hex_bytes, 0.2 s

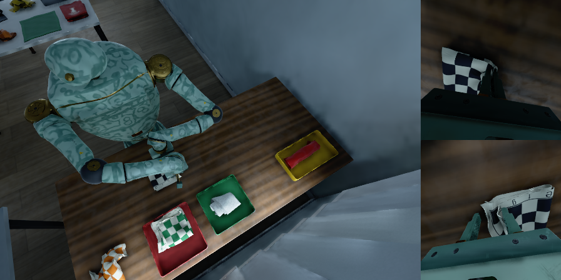R -181 977 258, -12 99 5, -87 -8 -49, 48. L -250 967 339, -5 100 -8, 86 9 50, 4. Base. Camera 1005, 0 91 42, 100 0 0

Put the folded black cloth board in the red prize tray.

7AE8138118097E47FC910800800800800800800FFF800800800
